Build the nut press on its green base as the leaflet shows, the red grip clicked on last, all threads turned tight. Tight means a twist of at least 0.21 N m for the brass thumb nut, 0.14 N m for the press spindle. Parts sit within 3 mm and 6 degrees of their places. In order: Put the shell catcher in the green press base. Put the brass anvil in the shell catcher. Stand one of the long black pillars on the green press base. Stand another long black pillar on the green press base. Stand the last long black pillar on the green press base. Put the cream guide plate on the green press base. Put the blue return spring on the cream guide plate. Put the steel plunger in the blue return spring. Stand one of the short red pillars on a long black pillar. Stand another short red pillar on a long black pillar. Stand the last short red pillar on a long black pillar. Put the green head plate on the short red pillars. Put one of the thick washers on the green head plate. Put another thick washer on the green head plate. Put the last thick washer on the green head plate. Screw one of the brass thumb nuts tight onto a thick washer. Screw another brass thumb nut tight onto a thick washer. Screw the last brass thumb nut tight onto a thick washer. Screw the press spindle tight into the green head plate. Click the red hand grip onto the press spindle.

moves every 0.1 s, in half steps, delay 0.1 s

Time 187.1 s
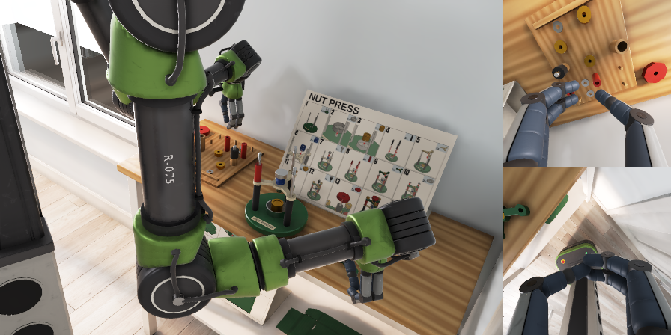C532 R562661396500600500524500403000t500496628i512504630m488505630e482611360 L498660563500600499453501588024t500521645i512480646m488480647e451605482

L494544513
hold
hold
hold
hold
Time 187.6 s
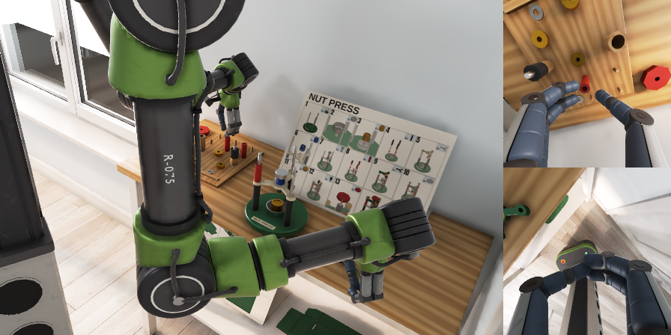C532 R562661396500600500524500403000t500496628i512504630m488505630e482611360 L497669567500600500449500586024t500521645i512480646m488480647e452604485

hold
hold
L500498500
hold
hold
L500498498
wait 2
L498498498
hold
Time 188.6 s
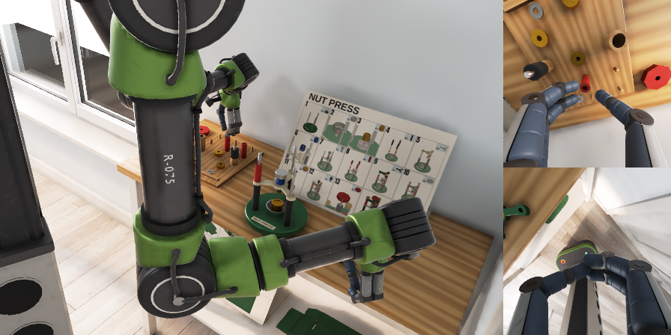C532 R562661396500600500524500403000t500496628i512504630m488505630e482611360 L497669567500600500449500586024t500521645i512480646m488480647e452604485

L498508498
L498522498
L501538496
L498546498
L500542498
L498534498
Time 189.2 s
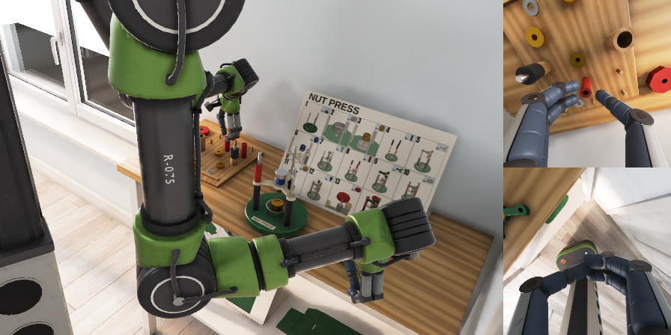C532 R562661396500600500524500403000t500496628i512504630m488505630e482611360 L497674567500600500449500586024t500521645i512480646m488480647e453603486

L498520498
hold
hold
hold
Lm500501500
Lt500496500i500504500m500505500
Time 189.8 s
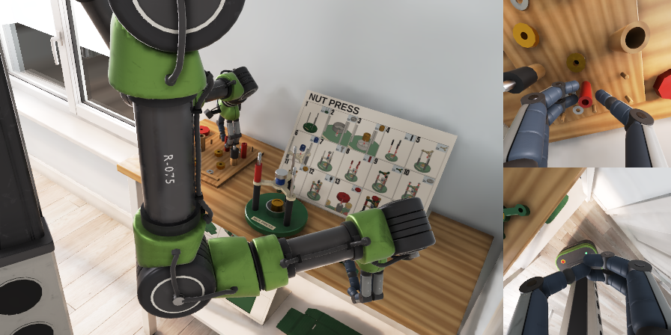C532 R562661396500600500524500403000t500496628i512504630m488505630e482611360 L497679567500600500449500586024t500521645i512480646m488480647e453603486

hold
Lm500505500
Lt500496501i500504501m500505500
Lt500496501i500504501m500505500
Lt500496500i500504500m500505500
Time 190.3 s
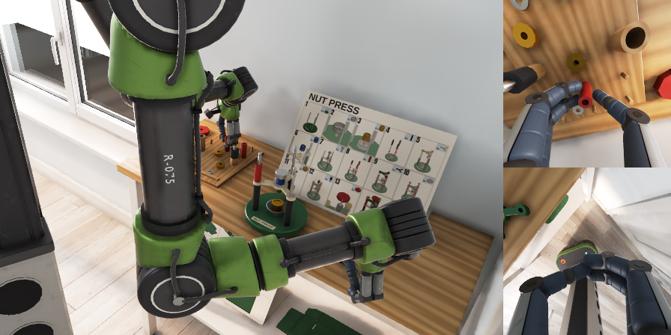C532 R562661396500600500524500403000t500496628i512504630m488505630e482611360 L497679567500600500449500586014t500516646i512484647m488486647e453603486

Lt500494500i500506500m500505500
Lt500499500i500506500m500501500
Lt500498499i500501499m500502499
Lt500492496i500505497m500507497
Lt500485493i500508495m500511495
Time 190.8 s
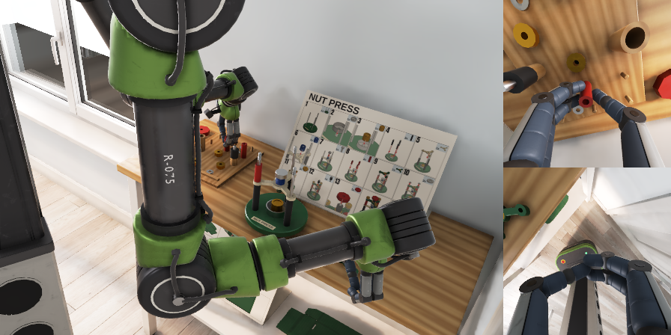C532 R562661396500600500524500403000t500496628i512504630m488505630e482611360 L497679567500600500449500586009t500514646i512488647m488488647e453603486

Lt500487494i500509496
L498486500
L498466498
L503442492t500489496
L509420481500504500500
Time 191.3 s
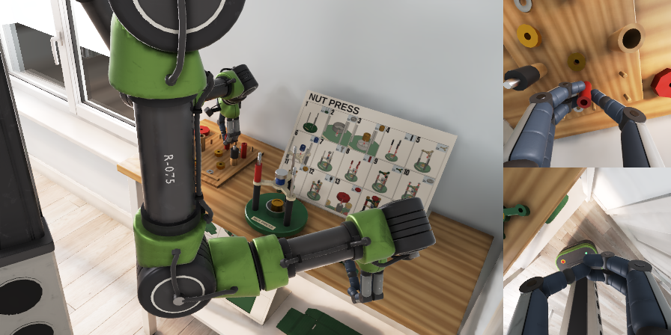C532 R562661396500600500524500403000t500496628i512504630m488505630e482611360 L497676567500600500449500586006t500512645i512489646m488489647e453603486

L523406461500508500500
L537400440500514500500
L551402420500518500500t500487494i500510496m500512495
L557408407500520500500t500486494i500512496m500513495
L563414399500522500500t500484493i500513495m500514494
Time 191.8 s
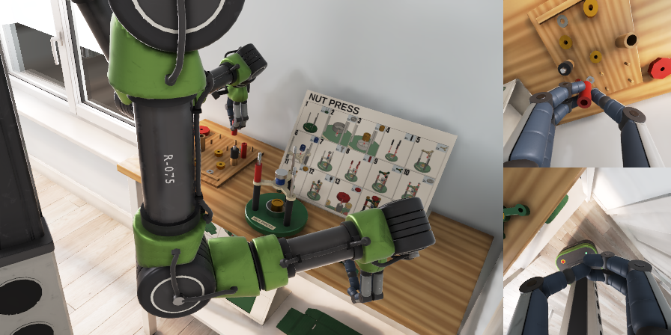C532 R562661396500600500524500403000t500496628i512504630m488505630e482611360 L504657557500600501456499590006t500512645i512489646m488489647e451605480

L563420395498522500500
L564422394498522500500
L564426394498522500500
L566428394498524500500
L568428394498524500500
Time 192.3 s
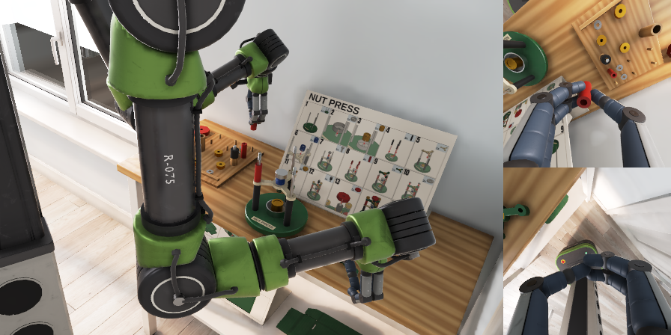C532 R562661396500600500524500403000t500496628i512504630m488505630e482611360 L518641536500600501471499596005t500511645i512489646m488489647e452607472

L568428392500524500500
L568430392500522500500
L566434390498524500500
L568438390498524500500
L563454397498522500500t500490496i500509496m500511496
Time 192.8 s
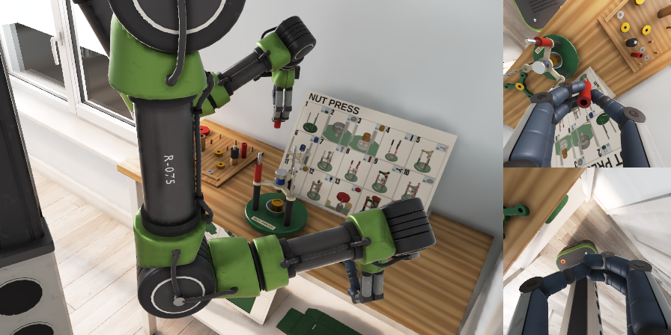C532 R562661396500600500524500403000t500496628i512504630m488505630e482611360 L532627514500600501488499599005t500511645i512489646m488489647e459606468

L555474410500520500500t500488495i500510496m500512495
L538500434t500490496i500509496m500511496
L521518461498508500500
L509524483498504500500
hold
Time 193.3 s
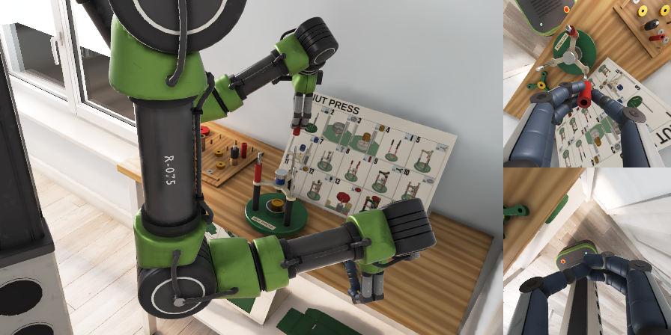C532 R562661396500600500524500403000t500496628i512504630m488505630e482611360 L542624499500600500498500600006t500512645i512489646m488489647e465604464

hold
hold
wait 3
L496498501
hold
hold
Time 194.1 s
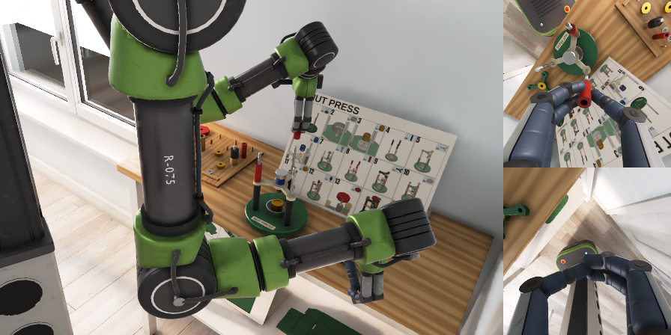C532 R562661396500600500524500403000t500496628i512504630m488505630e482611360 L542626498500600500499500600006t500512645i512489646m488489647e464604464

hold
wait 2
L496512499496500497500
L496524501492500497500
L496532501491500496500
L498532502492500497500
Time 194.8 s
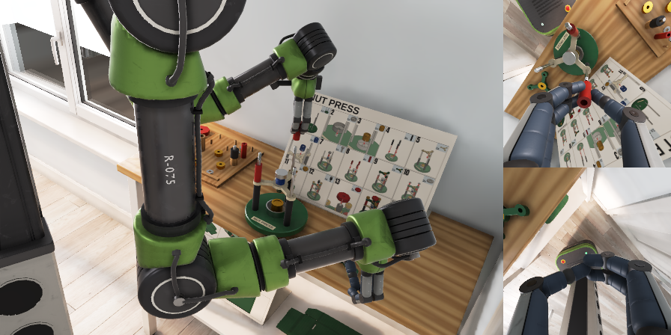C532 R562661396500600500524500403000t500496628i512504630m488505630e482611360 L542627499501600498499502600006t500512645i512489646m488489647e463604464

L498528502
L498520500498500498500
L498512500
hold
hold
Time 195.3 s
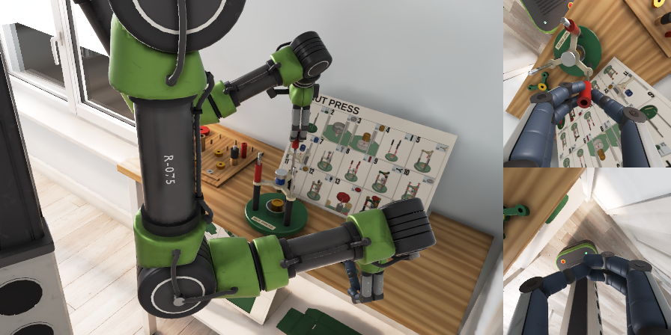C532 R562661396500600500524500403000t500496628i512504630m488505630e482611360 L542633499502600495499505600006t500512645i512489646m488489647e461605464

hold
hold
L498518500
L498538500
L498560500
L498570500
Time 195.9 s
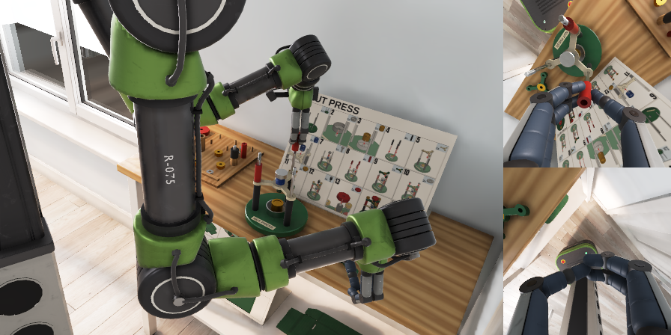C532 R562661396500600500524500403000t500496628i512504630m488505630e482611360 L542636499503600495499505600006t500512645i512489646m488489647e460606464

L496576499
L496572499
L496560499
L498542500
L498524500t500489495i500510496m500512495
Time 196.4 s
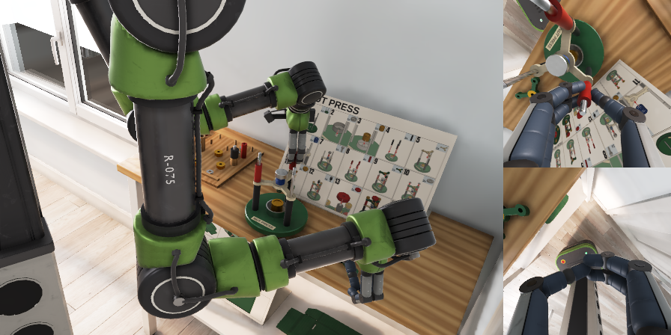C532 R562661396500600500524500403000t500496628i512504630m488505630e482611360 L542651499502600495499505600006t500512645i512489646m488489647e457607463

hold
Lt500490496i500509496m500511495
Lt500489496m500512495
Lt500490496m500511495
hold
Lt500492497i500506498m500508497
Lt500497499i500502499m500503499
Lt500501500i500499500m500499500
Lt500502500i500498500m500498500
Lt500503500i500497500m500497500
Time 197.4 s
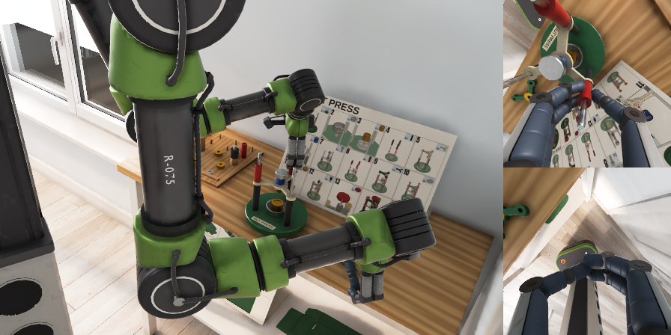C532 R562661396500600500524500403000t500496628i512504630m488505630e482611360 L542653499503600495499505600008t500513645i512488646m488488647e457607463

Lt500504500i500496500m500496500
Lt500507500i500492500m500491500
Lt500505500i500494500m500493500
Lm500496500
hold
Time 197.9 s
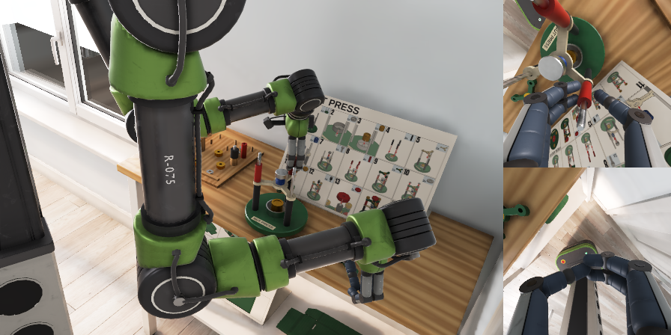C532 R562661396500600500524500403000t500496628i512504630m488505630e482611360 L542654499503600495499505600023t500520645i512481646m488480647e457607463

hold
L498498500
L498494500
L498478500
L498458500
L498430500
L496412501
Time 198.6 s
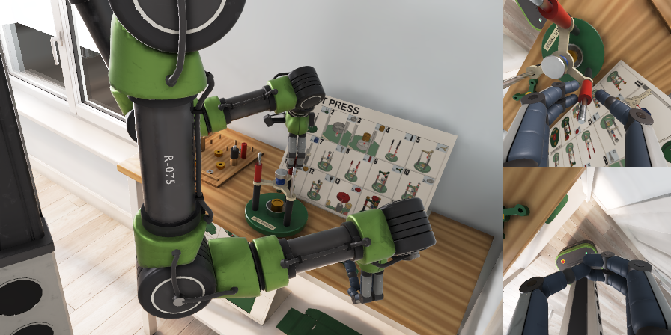C532 R562661396500600500524500403000t500496628i512504630m488505630e482611360 L542650499503600495499505600024t500521645i512480646m488480647e457607463

L492408513498496500500
L485418528498492500500
L469444558500484500500
L457472584500478500500
L445502604500472502500
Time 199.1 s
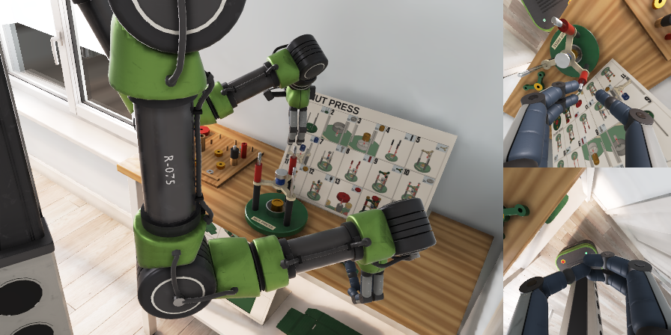C532 R562661396500600501524500403000t500496628i512504630m488505630e482611360 L540634503504600495495506600024t500521645i512480646m488480647e460606465

L442522611502470502500
L440538611502470502500
L440548609504472503500
L440554607504474503500
L441558605506474503500
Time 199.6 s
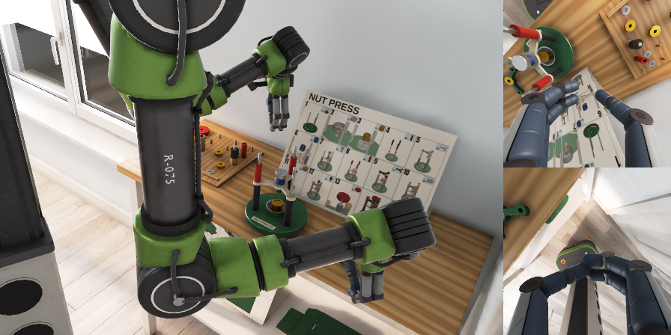C532 R562661396500600500524500403000t500496628i512504630m488505630e482611360 L527640527503600496473505596024t500521645i512480646m488480647e457606472

L441562603506474503500
L444568600506474503500
L446574596504476503500
L449578591504478503500
L456580575504482503500
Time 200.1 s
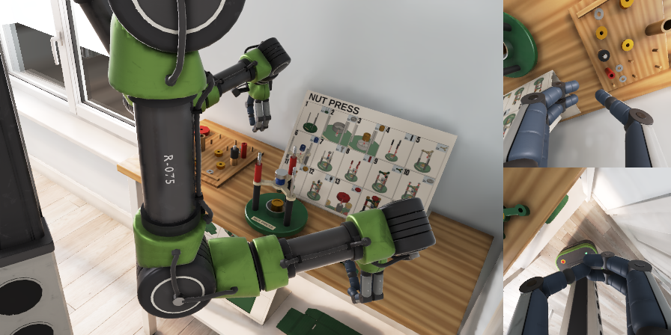C532 R562661396500600500524500403000t500496628i512504630m488505630e482611360 L517652546501600498458502591024t500521645i512480646m488480647e456605478

L466578557504486503500
L480564533
L487548514502494500500
L495528503
hold
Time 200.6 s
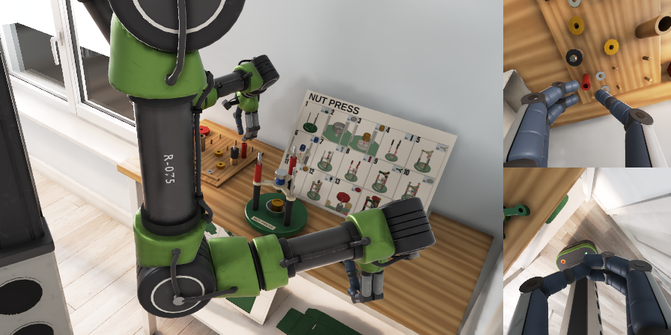C532 R562661396500600500524500403000t500496628i512504630m488505630e482611360 L511667558500600500449500586024t500521645i512480646m488480647e457603483

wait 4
L500498498
hold
hold
L501512496
L501526496
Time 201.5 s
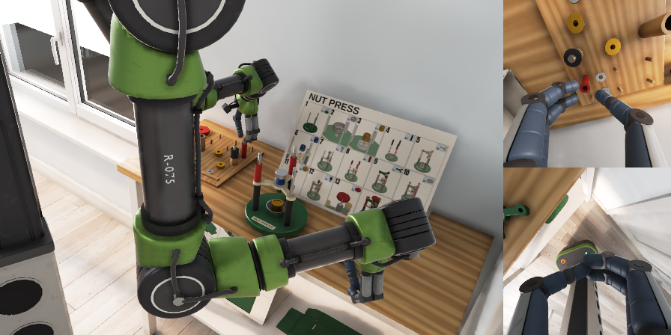C532 R562661396500600500524500403000t500496628i512504630m488505630e482611360 L511669558500600500449500586024t500521645i512480646m488480647e457603483

L501540496
L500544498
L498542498
L498532498
L498518498
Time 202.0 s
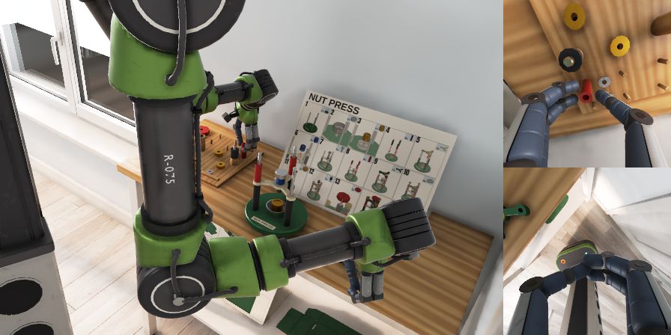C532 R562661396500600500524500403000t500496628i512504630m488505630e482611360 L511678558500600500449500586024t500521645i512480646m488480647e459602484

hold
hold
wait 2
Lt500495500i500504500m500506500
hold
Lt500495500i500504500m500506500
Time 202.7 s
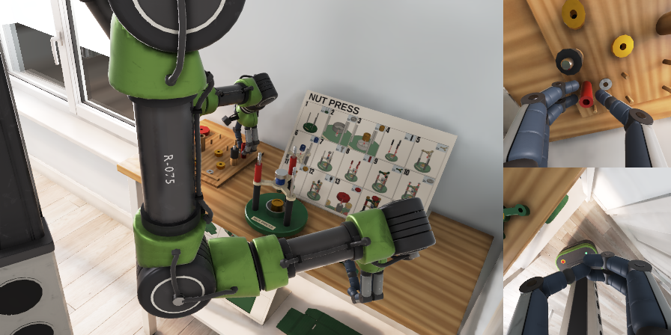C532 R562661396500600500524500403000t500496628i512504630m488505630e482611360 L511679557500600500449500586022t500520645i512480646m488481647e459602485

Lt500495500i500504500m500506499
Lt500495500i500504500m500506500
Lt500495500i500504500m500505500
Lt500501500i500504500m500501500
Li500505500m500500499
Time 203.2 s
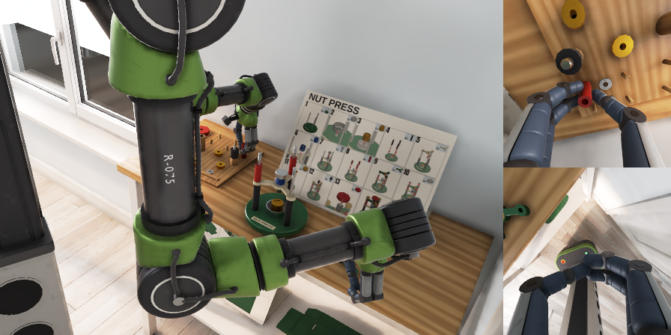C532 R562661396500600500524500403000t500496628i512504630m488505630e482611360 L511679558500600500449500586009t500513646i512486646m488488647e459602485

Lt500495498i500502499m500504498
Lt500487495i500505498m500509497
Lt500484494i500506497m500511496
Lt500487495i500508497m500511496
L498488500
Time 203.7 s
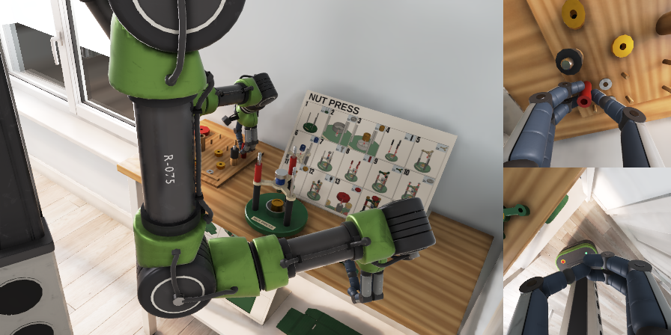C532 R562661396500600500524500403000t500496628i512504630m488505630e482611360 L511679558500600500449500586006t500511645i512488646m488489647e459602485

L498470500
L501448494500502500500
L503428484500504500500
L511414463500510500500
L519406438500516500500
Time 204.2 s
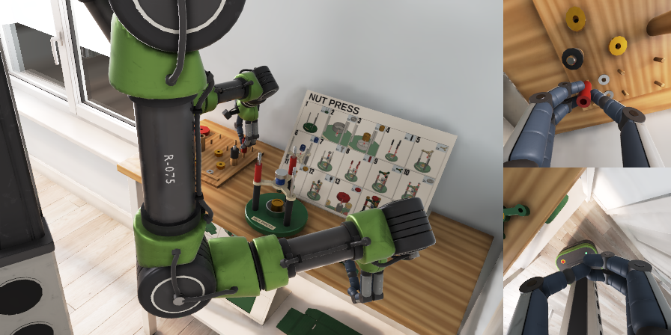C532 R562661396500600500524500403000t500496628i512504630m488505630e482611360 L511672557500600500449500586006t500511645i512488646m488489647e458603483

L527406415500522500500t500487495i500510496m500513495
L532412400500526500500t500486494i500511495m500514494
L535418393500528500500t500484492i500513494m500515493
L536424389498530500500
L536428387498532500500t500484493i500512495
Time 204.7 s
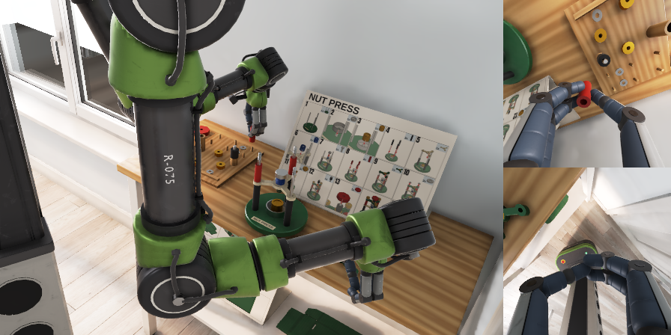C532 R562661396500600500524500403000t500496628i512504630m488505630e482611360 L517654541500600501463499593005t500511645i512488646m488489647e453606474

L535432384498532502500t500485493
L535434384500532500500
L535436382500530500500
L537436383498530500500
L537436383498530500500
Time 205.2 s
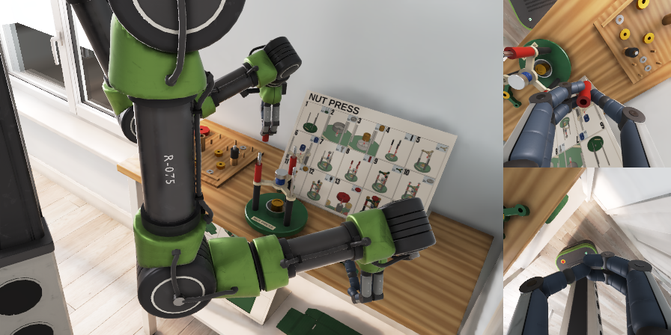C532 R562661396500600500524500403000t500496628i512504630m488505630e482611360 L525640517500600501485499599005t500511645i512488646m488489647e451608466

L536438380498532500500
L536440380498532500500
L536444378498532500500
L536448378498532502500
L534462386500530500500
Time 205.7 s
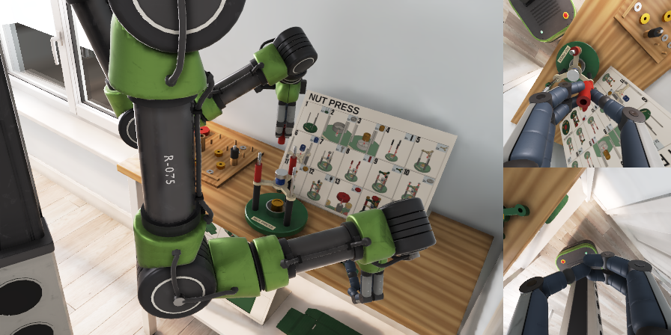C532 R562661396500600500524500403000t500496628i512504630m488505630e482611360 L534626490500600500509499600005t500511645i512488646m488489647e456607459

L528482401500526500500t500487495i500510496m500513495
L519502428498520500500t500486494i500512495m500515494
L510518457498512500500t500490496i500508497m500512496
L503522482
L499518496
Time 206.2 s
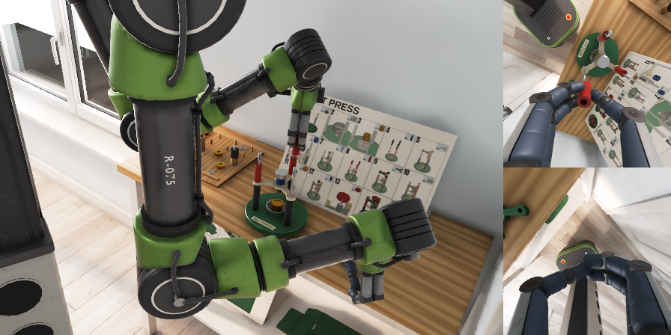C532 R562661396500600501524500403000t500496628i512504630m488505630e482611360 L539624474500600500524500597005t500511645i512488646m488489647e457607456

L498508500m500512495
hold
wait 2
L498500500
L498510502496500499500
L497520504490500498500
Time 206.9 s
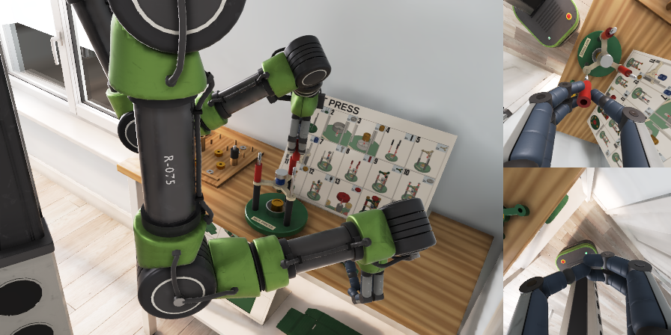C532 R562661396500600501524500403000t500496628i512504630m488505630e482611360 L539626473500600500525500597006t500512645i512488646m488489647e456607456

L497528504488500498500
L497530504489500496500
L498528502
L496522501
L498512500
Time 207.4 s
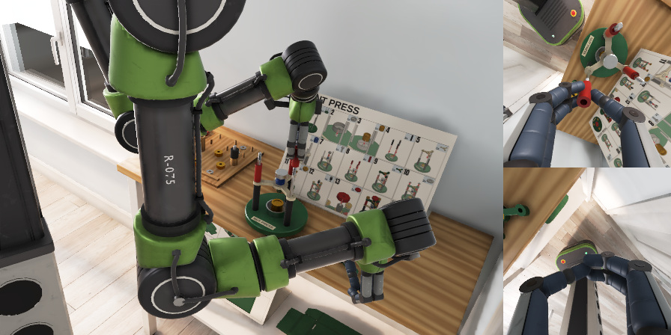C532 R562661396500600500524500403000t500496628i512504630m488505630e482611360 L539632474502600493525506597006t500512645i512488646m488489647e454608457

hold
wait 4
L496500501
hold
hold
hold
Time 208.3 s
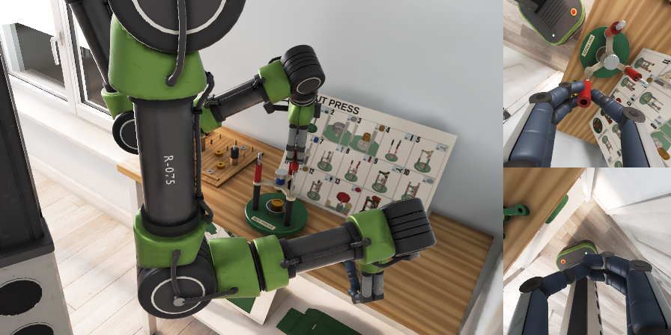C532 R562661396500600500524500403000t500496628i512504630m488505630e482611360 L539633474502600493525506597006t500512645i512488646m488489647e453608457

hold
L496502499
L498518500
L498538500
L498558500t500490496m500513494
L498570500
L498576500500500500500
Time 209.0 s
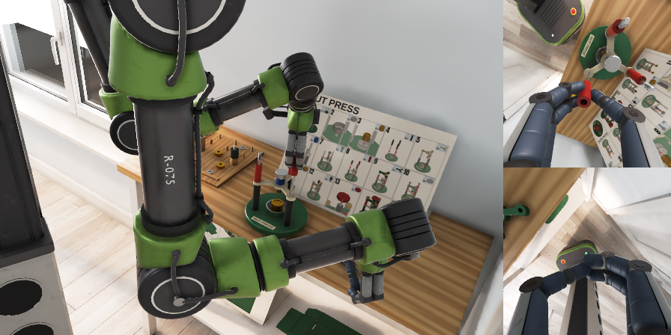C532 R562661396500600500524500403000t500496628i512504630m488505630e482611360 L539638474502600493525506597006t500512645i512488646m488490647e452609457

L498574500
L496560499
L496542499
L498522500
hold
